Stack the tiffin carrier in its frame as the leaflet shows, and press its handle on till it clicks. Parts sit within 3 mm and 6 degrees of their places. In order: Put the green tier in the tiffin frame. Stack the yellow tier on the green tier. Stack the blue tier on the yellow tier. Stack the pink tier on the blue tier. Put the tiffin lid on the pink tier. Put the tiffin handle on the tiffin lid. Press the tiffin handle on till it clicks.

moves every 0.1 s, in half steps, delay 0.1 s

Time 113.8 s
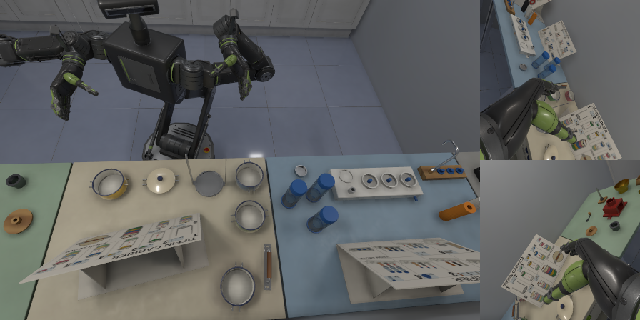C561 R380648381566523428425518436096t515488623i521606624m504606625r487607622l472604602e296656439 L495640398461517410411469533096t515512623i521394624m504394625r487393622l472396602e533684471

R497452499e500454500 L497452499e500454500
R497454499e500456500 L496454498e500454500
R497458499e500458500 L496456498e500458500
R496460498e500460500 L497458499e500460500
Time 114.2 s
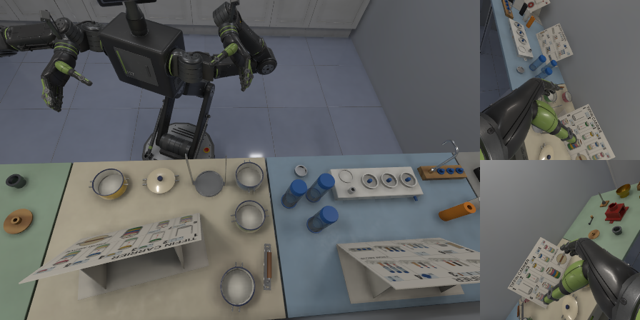C561 R380638381566523428425518436096t515488623i521606624m504606625r487607622l472604602e296645439 L495630398461517410411469533096t515512623i521394624m504394625r487393622l472396602e534674471

R496460498e500460500 L497458499e500460500
R497458499e500458500 L497456499e500458500
R497460499e500460500 L496458501e500460500
R497460499e500460500 L496458501e500460500
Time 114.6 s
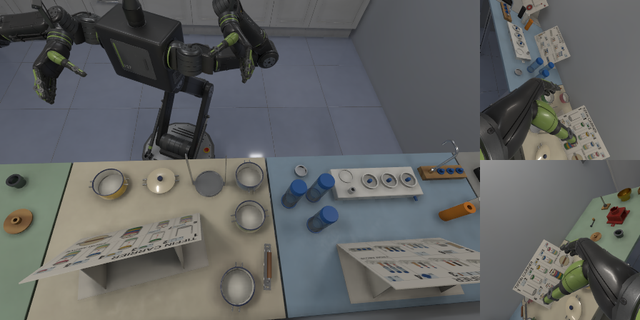C561 R380629381566523428425518436096t515488623i521606624m504606625r487607622l472604602e296636439 L496621398461517410411469533096t515512623i521394624m504394625r487393622l472396602e534665471

R497462499e500462500 L497460499e500462500
R497460499e500462500 L497460499e500462500
R497462499e500464500 L497462499e500464500
R497462499e500464500 L497462499e500464500
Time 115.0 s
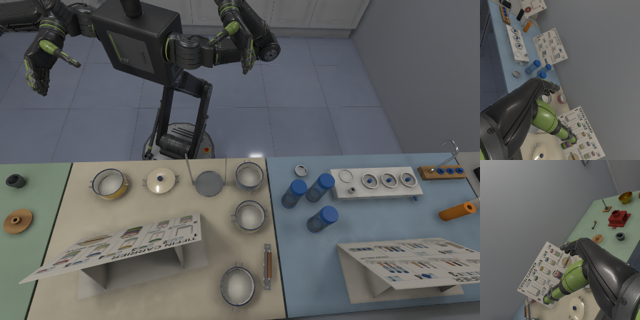C561 R380621380566523428425518436096t515488623i521606624m504606625r487607622l472604602e296628439 L495612398461517410411469533096t515512623i521394624m504394625r487393622l472396602e534657471

R496464501e500464500 L497464499e500466500
R496462501e500462500 L497460499e500462500
R496462501e500462500 L496460501e500460500
R497464499e500462500 L496462501e500464500
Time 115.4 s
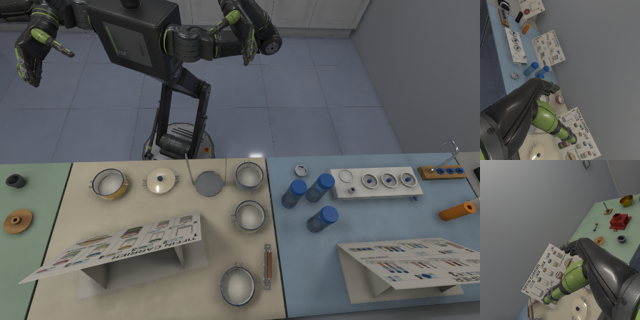C561 R380613380566523428425518436096t515488623i521606624m504606625r487607622l472604602e296620439 L496604398461517410411469533096t515512623i521394624m504394625r487393622l472396602e534649471

R497470499e499466498 L496468501e498470501
R498478501e499474498 L497478499e498480501
L497490499
hold
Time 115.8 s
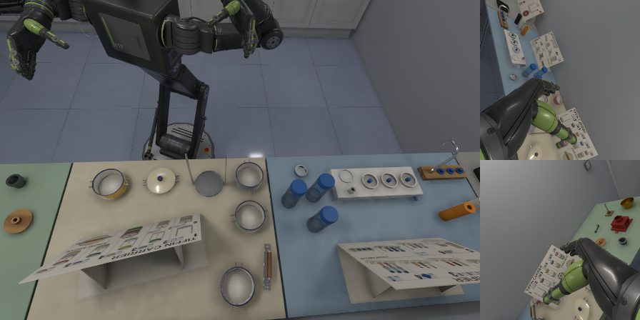C561 R380608380566523428425518436096t515488623i521606624m504606625r487607622l472604602e296613438 L495599398461517410411469533096t515512623i521394624m504394625r487393622l472396602e533642471

hold
hold
hold
hold
B493496506
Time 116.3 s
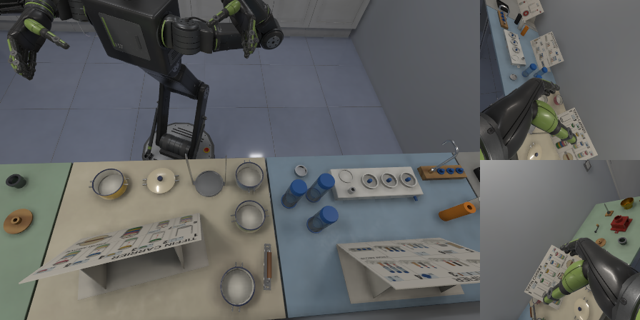C561 R380608380566523428425518436096t515488623i521606624m504606625r487607622l472604602e296613438 L495599398461517410411469533096t515512623i521394624m504394625r487393622l472396602e533642471

B480489516
B467481527
B459476534
B456474537
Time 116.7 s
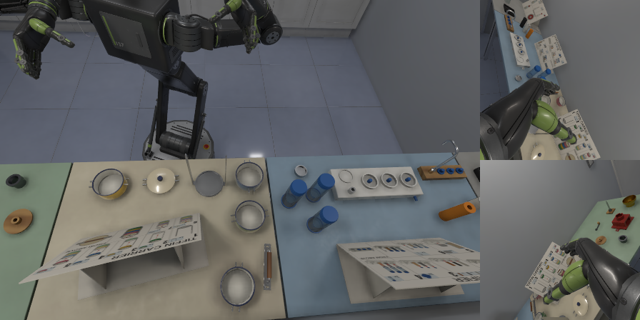C561 R383609385569523432428518433096t515488623i521606624m504606625r487607622l472604602e296613442 L497600407464518408410468529096t515512623i521394624m504394625r487393622l472396602e532642485

B460477533
R498502487 B470483524
B485491513
hold
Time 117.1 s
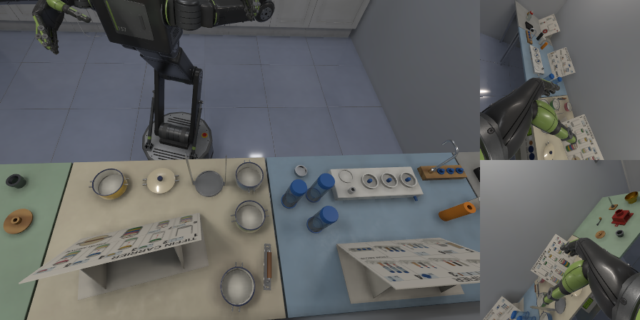C561 R387607408575522438434517427096t515488623i521606624m504606625r487607622l472604602e296613450 L499598441474516405407469520096t515512623i521394624m504394625r487393622l472396602e527642515

hold
hold
hold
hold
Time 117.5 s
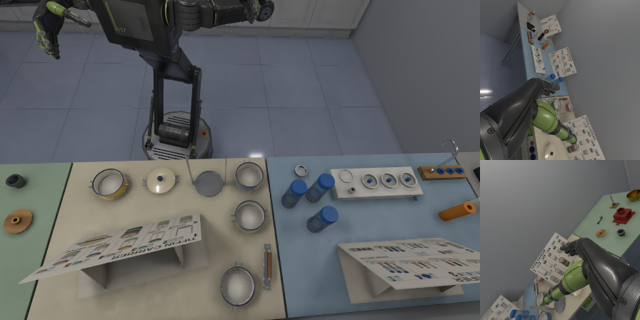C561 R388609403576523439435518426096t515488623i521606624m504606625r487607622l472604602e296613450 L500600437474518405407468519096t515512623i521394624m504394625r487393622l472396602e527642516

hold
hold
hold
hold
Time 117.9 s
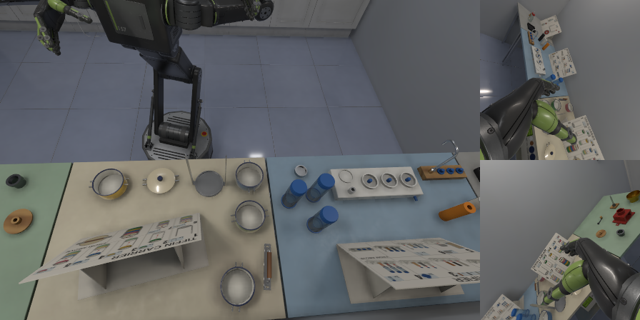C561 R388608406576523439435518426096t515488623i521606624m504606625r487607622l472604602e296613451 L499599440474517405407469520096t515512623i521394624m504394625r487393622l472396602e527642517

L500494486502502496500t500498501i500502501m500502500r500502500l500502501
L501488473503504491500t500489501i500512501m500512500r500512500l500509505
L503494444505508487500m500512500r500512500l500508504
L508504417506510481500t500487500i500512500m500512500r500512500l501507503
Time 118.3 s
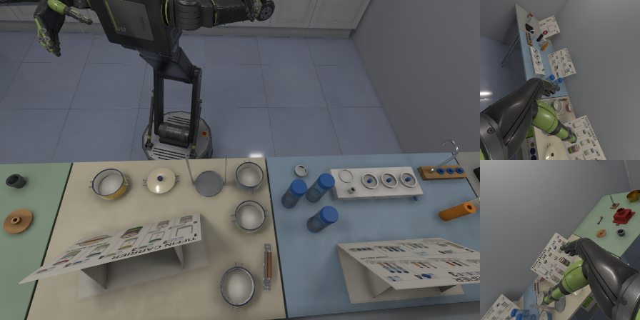C561 R388608405576523439435518426096t515488623i521606624m504606625r487607622l472604602e296613451 L500598436473519406406471521095t515508624i521399626m504398625r487397622l472399604e528640515

L510514398507512475500t500488500i500511500m500512500r500512500l501511503
L510518391509514474500t500487500i500512500m500512500r500512500l500513502
L511522390511514473500t500486500i500511500m500512500r500512500l499511500
L511524393508512473500t500493500m500508500l499503499
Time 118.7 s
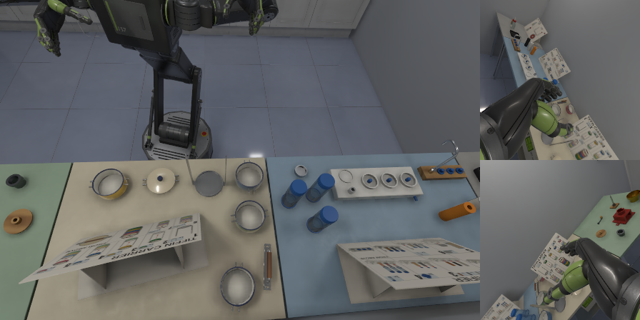C561 R388608405576523439435518426096t515488623i521606624m504606625r487607622l472604602e296613451 L502601416468529410405485528062t515492624i521416626m504415625r488414622l473415610e531637506

L509526397508512473500t500496500i500501500m500501500r500505500l500501499
L509528397508512473500t500498500i500505500m500504500r500504500l500503500
L510534396508514473500t500497500m500505500r500504500
L510540398507514471500t500499500i500501500m500501500
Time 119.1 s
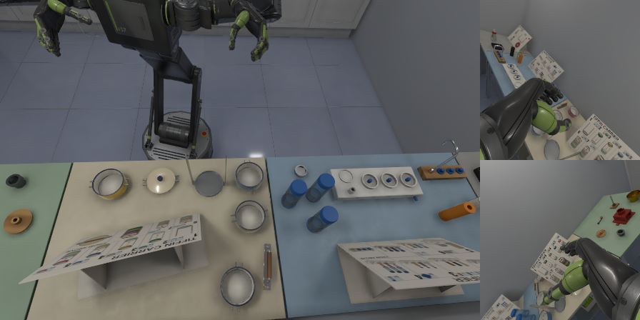C561 R388608405576523439435518426096t515488623i521606624m504606625r487607622l472604602e296613451 L505608394467542416407501537047t515484624i521422626m504421625r488423622l473421609e533632495

L510548406505514472500t500492499i500503499m500502499
L509558411506512474500t500498500i500502500m500501500
L508564417506512474500t500494499i500505499m500503499
L506570421506512474500t500502500i500499500m500501500
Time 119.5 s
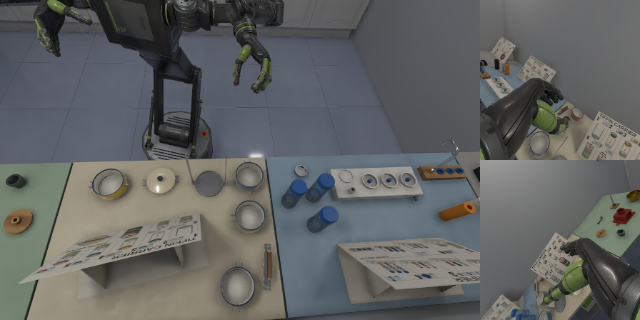C561 R388608405576523439435518426096t515488623i521606624m504606625r487607622l472604602e296613451 L507620373467553422414517548037t515478624i521427625m504425625r488425622l472423609e534630484

L507576425505512472500
L505580431505514472500
L504584436505514472500
L505586441505514472500
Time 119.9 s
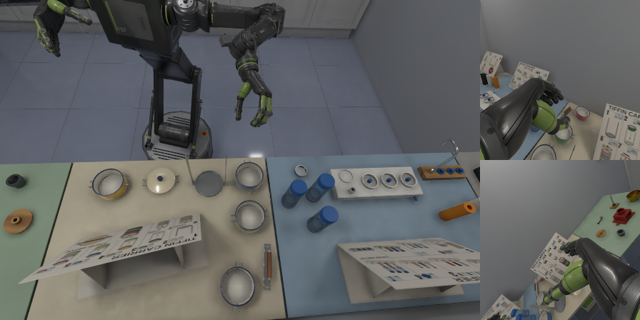C561 R388608405576523439435518426096t515488623i521606624m504606625r487607622l472604602e296613451 L509637356471563428424531557039t515480624i521426625m504426625r488425622l472423609e534631474

L505588443505512472500
L504590446505512472500
L504594449505514472500
L503594454503514473500
